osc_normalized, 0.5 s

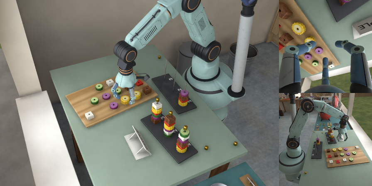R 456 101 117, -2 0 -100, 82 57 -1, 61, tips 0 -38 146, 33 19 146, -33 19 146. Base. Camera 834 995 1054, -32 -65 -69, -90 43 2

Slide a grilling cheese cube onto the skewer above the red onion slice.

[0.699, -0.158, -0.226, 0.008, 0.002, 0.053, 0.14, 0.000, 0.000, 0.000, 0.000, 0.000, 0.000, 0.000, 0.000, 0.000, 0.000, 0.000, 0.000]
